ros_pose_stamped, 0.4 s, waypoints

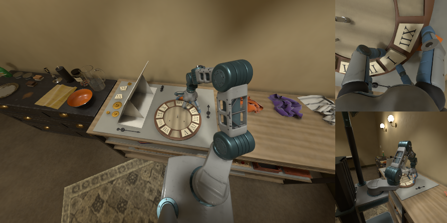R 582 96 866, 0 0 -100, 87 -49 1, 44, tips 0 -31 157, 102 0 153, 0 32 156, -103 0 153. Base. Head 10 55. Camera 29 150 1559, 56 11 -82, 17 -99 -2
pose: {position: {x: 0.5820, y: 0.0955, z: 0.8663}, orientation: {x: 0.864, y: 0.503, z: 0.001, w: 0.003}}
gripper: {position: 0.0444}
thumb: {thumb_x: 0.0000, thumb_y: -0.0315, thumb_z: 0.1566}
index: {index_x: 0.1022, index_y: 0.0000, index_z: 0.1534}
middle: {middle_x: 0.0000, middle_y: 0.0319, middle_z: 0.1565}
ring: {ring_x: -0.1027, ring_y: 0.0000, ring_z: 0.1530}
base: {forward: 0.0000, left: 0.0000, turn_left: 0.000}
head: {pan: 0.166, tilt: 0.960}

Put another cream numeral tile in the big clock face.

pose: {position: {x: 0.5816, y: 0.0953, z: 0.8661}, orientation: {x: 0.862, y: 0.506, z: -0.001, w: 0.008}}
gripper: {position: 0.0507}
thumb: {thumb_x: 0.0000, thumb_y: -0.0344, thumb_z: 0.1566}
index: {index_x: 0.1018, index_y: 0.0000, index_z: 0.1536}
middle: {middle_x: 0.0000, middle_y: 0.0354, middle_z: 0.1568}
ring: {ring_x: -0.1024, ring_y: 0.0000, ring_z: 0.1532}
head: {pan: 0.158, tilt: 0.959}
